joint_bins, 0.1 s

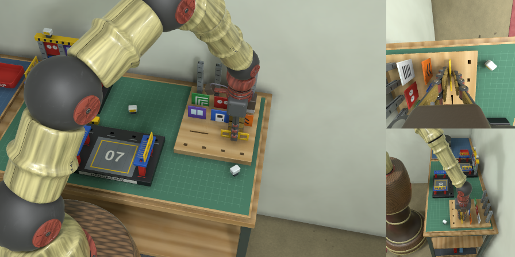R joints 32 35 29 81 2 32 59, 587 -326 60, 3 0 -100, -100 5 -3, 15. Torso joints 289. Base. Camera -283 -338 1094, 64 10 -76, 16 -99 1

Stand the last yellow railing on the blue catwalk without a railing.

128 128 128 128 128 128 128 0 128 128 128 128
